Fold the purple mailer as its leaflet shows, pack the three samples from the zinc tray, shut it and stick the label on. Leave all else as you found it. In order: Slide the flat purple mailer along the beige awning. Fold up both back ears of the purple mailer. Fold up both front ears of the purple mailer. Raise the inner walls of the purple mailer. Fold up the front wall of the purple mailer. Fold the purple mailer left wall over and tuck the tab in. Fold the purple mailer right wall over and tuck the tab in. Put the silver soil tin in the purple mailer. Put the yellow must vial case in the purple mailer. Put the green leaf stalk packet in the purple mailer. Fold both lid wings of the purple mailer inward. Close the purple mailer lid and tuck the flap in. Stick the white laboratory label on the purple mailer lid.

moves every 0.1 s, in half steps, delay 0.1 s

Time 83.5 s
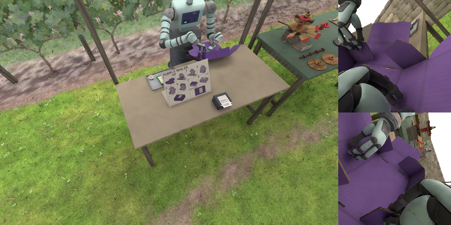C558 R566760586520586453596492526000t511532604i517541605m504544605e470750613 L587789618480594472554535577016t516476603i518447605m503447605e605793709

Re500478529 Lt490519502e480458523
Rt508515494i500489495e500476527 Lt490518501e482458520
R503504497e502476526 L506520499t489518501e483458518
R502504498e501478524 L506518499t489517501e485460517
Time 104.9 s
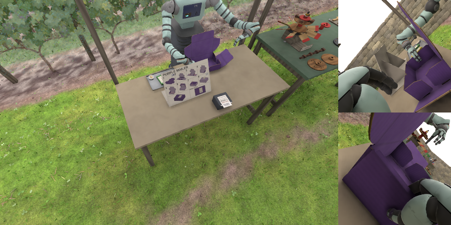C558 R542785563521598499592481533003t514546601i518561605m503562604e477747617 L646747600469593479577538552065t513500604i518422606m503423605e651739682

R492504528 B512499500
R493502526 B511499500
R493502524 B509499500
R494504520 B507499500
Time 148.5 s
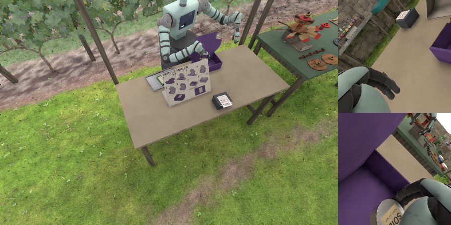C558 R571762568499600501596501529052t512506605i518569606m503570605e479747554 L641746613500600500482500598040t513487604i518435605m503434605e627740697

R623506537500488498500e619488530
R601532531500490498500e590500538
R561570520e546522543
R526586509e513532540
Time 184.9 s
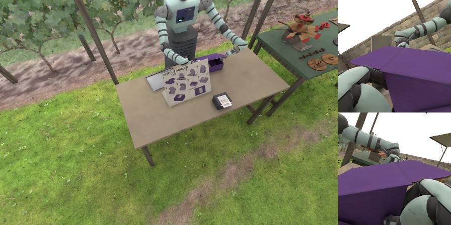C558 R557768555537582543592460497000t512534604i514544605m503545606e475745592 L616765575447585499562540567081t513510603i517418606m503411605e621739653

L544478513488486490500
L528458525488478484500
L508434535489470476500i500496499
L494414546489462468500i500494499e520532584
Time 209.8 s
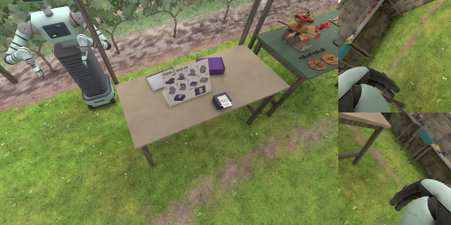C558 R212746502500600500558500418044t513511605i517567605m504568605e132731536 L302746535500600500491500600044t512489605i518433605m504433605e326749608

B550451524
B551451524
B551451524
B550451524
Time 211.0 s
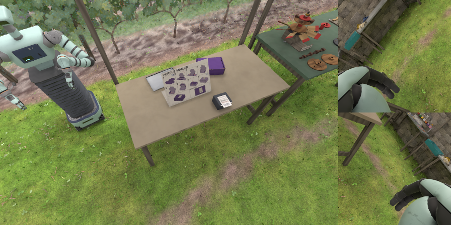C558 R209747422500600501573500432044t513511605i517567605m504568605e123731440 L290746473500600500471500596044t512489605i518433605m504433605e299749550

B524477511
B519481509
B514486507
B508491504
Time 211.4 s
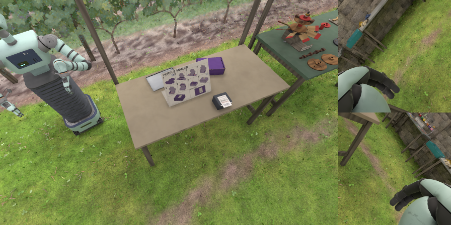C558 R210747408500600501575500434044t513511605i517567605m504568605e124731423 L289746462501600500467500595044t512489605i518433605m504433605e296749539

B503496502
B502499501
B504499502
B508497503
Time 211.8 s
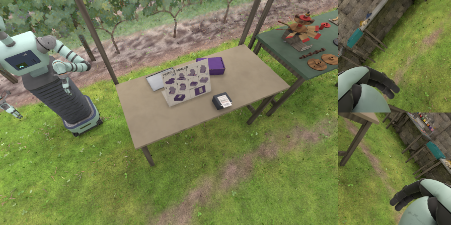C558 R211746406500600500576500435044t513511605i517567605m504568605e124731419 L289746460501600500467500594044t512489605i518433605m504433605e295749537

B512496504
B516494506
B519493507
B522491509
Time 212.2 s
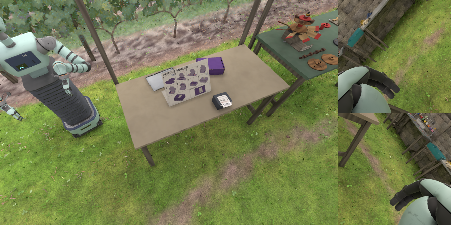C558 R214746401500600501577500436044t513511605i517567605m504568605e128731413 L292746456500600500465500594044t512489605i518433605m504433605e296749533

B525490510
B529489511
B532488512
B535487514
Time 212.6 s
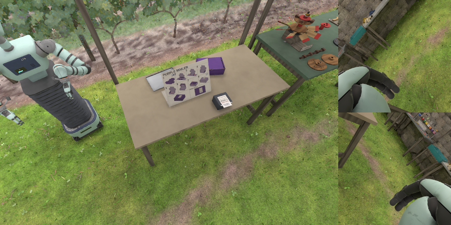C558 R220746391500600500579500438044t513511605i517567605m504568605e134731400 L296746448501600500463500593044t512489605i518433605m504433605e299749525

B538486515
B541485516
B544483517
B547482518
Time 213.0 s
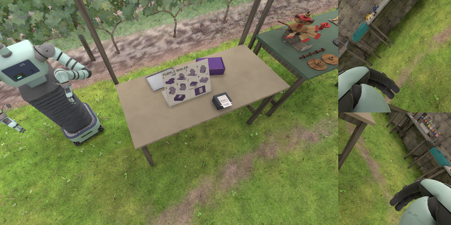C558 R231746375500600500581500442044t513511605i517567605m504568605e144731380 L305746436500600500458500591044t512489605i518433605m504433605e304749513

B550482519
B552481520
B554480521
B556479522
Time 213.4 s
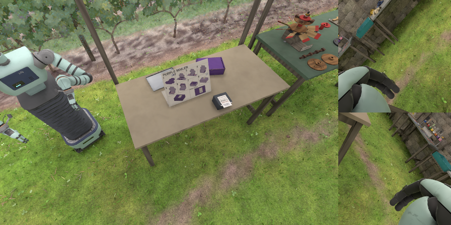C558 R246746356500600501585500447044t513511605i517567605m504568605e159731356 L316746420500600500453500588044t512489605i518433605m504433605e310749497

B559478522
B561478523
B562477524
B564477525
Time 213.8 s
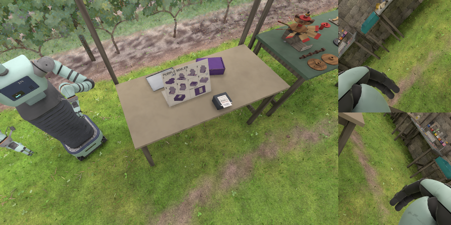C558 R265746334500600500588500453044t513511605i517567605m504568605e178731328 L330746403501600500447500585044t512489605i518433605m504433605e320749480

B565476525
B567476526
B568475527
B569475527
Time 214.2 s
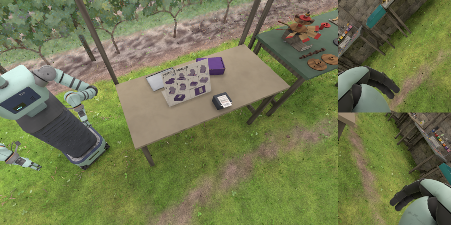C558 R288746311500600500592500460044t513511605i517567605m504568605e202731299 L348746386500600500441500581044t512489605i518433605m504433605e331749461

B569475526
B570475526
B571474527
B571474528
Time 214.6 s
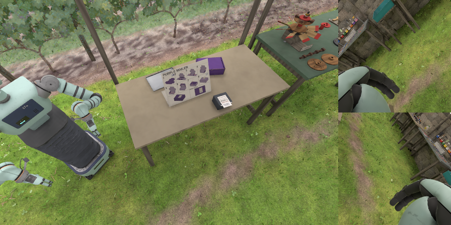C558 R315746289500600501595500468044t513511605i517567605m504568605e230731270 L368746368500600500434500575044t512489605i518433605m504433605e345749442

B570474528
B570475527
B570475527
B570475527
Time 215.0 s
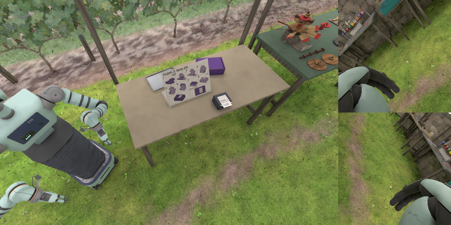C558 R344746269500600501597500476044t513511605i517567605m504568605e261731242 L390746352500600500428500570044t512489605i518433605m504433605e361749424

B569475527
B569475526
B567475526
B566476525
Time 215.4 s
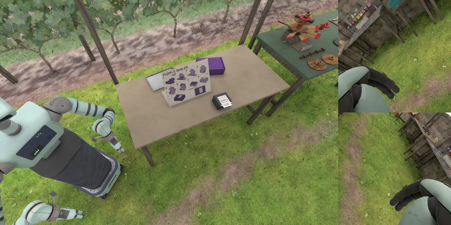C558 R374746252500600501599500484044t513511605i517567605m504568605e293731218 L413746338500600500423500563044t512489605i518433605m504433605e378749407

B564476525
B563477524
B561478524
B559478523
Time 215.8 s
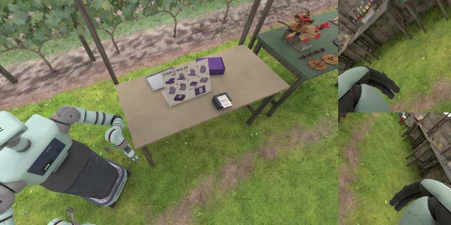C558 R403746237500600501600500491044t513511605i517567605m504568605e325731198 L435746327500600500418500557044t512489605i518433605m504433605e395749393

B557479522
B555480521
B553480520
B550481519
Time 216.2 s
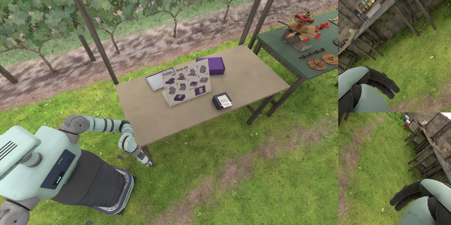C558 R429746227500600501600500498044t513511605i517567605m504568605e354731182 L456746319500600500414500551044t512489605i518433605m504433605e411749382

B548482519
B545484518
B542485516
B539485515
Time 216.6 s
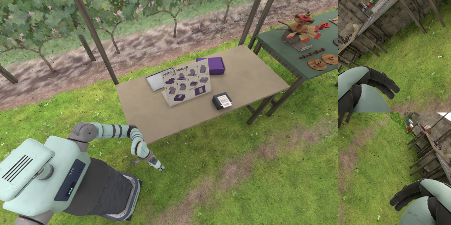C558 R452747219500600501600500504044t513511605i517567605m504568605e380731171 L473746312500600500411500546044t512489605i518433605m504433605e425749373

B536486514
B533487513
B530489512
B527490510
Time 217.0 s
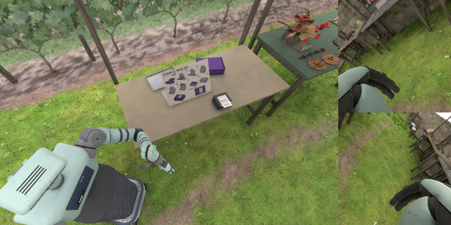C558 R470746215500600500600500508044t513511605i517567605m504568605e400731163 L487746309500600500409500543044t512489605i518433605m504433605e436749367

B523491509
B520492508
B517494506
B513495505
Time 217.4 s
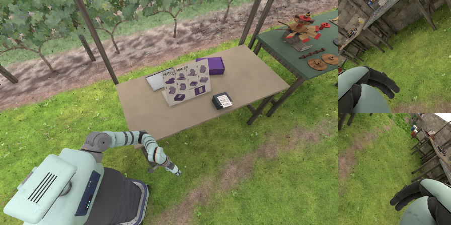C558 R482746212500600500599500511044t513511605i517567605m504568605e413731158 L496746307500600500408500540044t512489605i518433605m504433605e443749363

B509496504
B506498502
hold
B503500502
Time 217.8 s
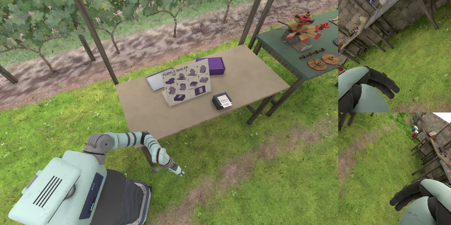C558 R487746211500600501599500512044t513511605i517567605m504568605e419731156 L500746306500600500408500539044t512489605i518433605m504433605e446749362

B508501505
B514502509
B520503513
B526503516
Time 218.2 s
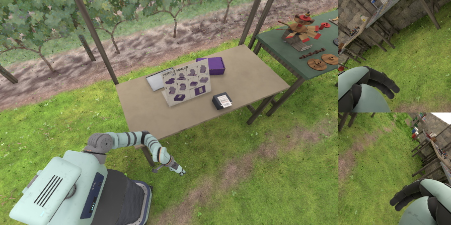C558 R490746213500600500599500514044t513511605i517567605m504568605e424731157 L502745307501600500407501537044t512489605i518433605m504433605e449749363

B532504519
B538505523
B543507526
B547507529
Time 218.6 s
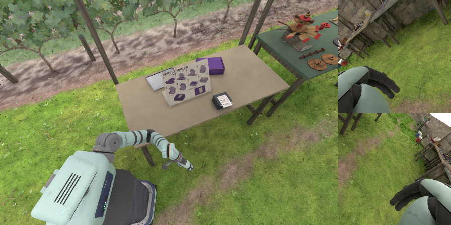C558 R508746220500600501598500520044t513511605i517567605m504568605e445731160 L514746315500600500405500532044t512489605i518433605m504433605e457749367

B551508532
B555509535
B559509536
B561509537
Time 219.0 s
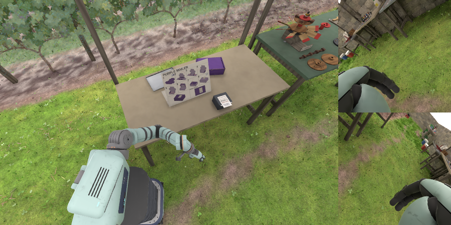C558 R535746234500600500596500529044t513511605i517567605m504568605e478731168 L532746329500600500403500523044t512489605i518433605m504433605e470749375

B564510539
B566511541
B567511542
B568511542
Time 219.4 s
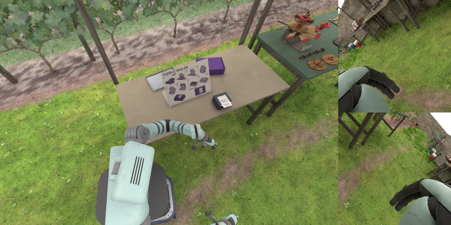C558 R568746254500600500592500540044t513511605i517567605m504568605e518731182 L553746348500600501401500511044t512489605i518433605m504433605e486749387

B568511542
B567511542
B567511542
B566511541
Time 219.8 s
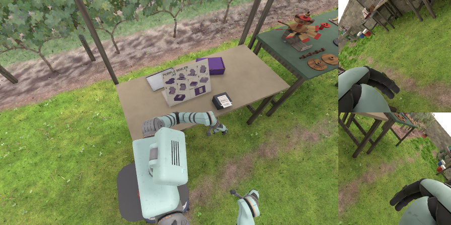C558 R599747281499600500586500552044t513511605i517567605m504568605e559731203 L573746372500600500400500498044t512489605i518433605m504433605e501749402

B563510539
B560510537
B558509535
B554508533
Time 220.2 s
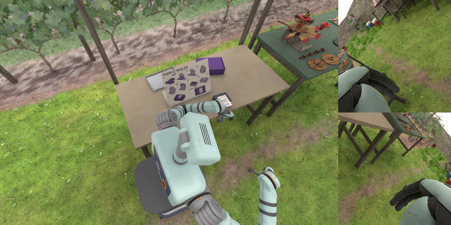C558 R626747309499600500579500562044t513511605i517567605m504568605e595731227 L588746397500600500401500486044t512489605i518433605m504433605e513749418

B550508531
B546507529
B542506526
B536505522
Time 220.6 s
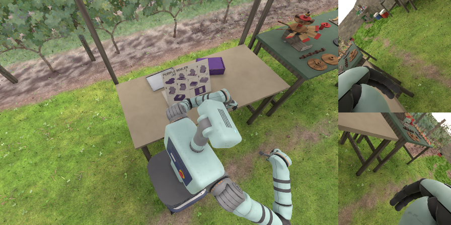C558 R644746334499600500572500569044t513511605i517567605m504568605e622731249 L598746418500600500403500476044t512489605i518433605m504433605e521749431

B530504518
B525503515
B519503512
B512502508
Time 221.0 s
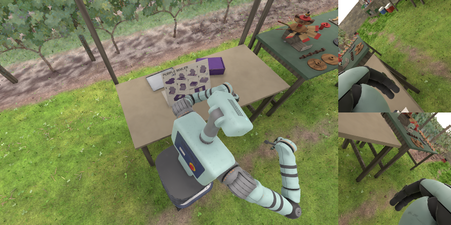C558 R654746350499600500568500573044t513511605i517567605m504568605e637731264 L603746431500600500404500471044t512489605i518433605m504433605e526749440

B506501504
hold
hold
hold
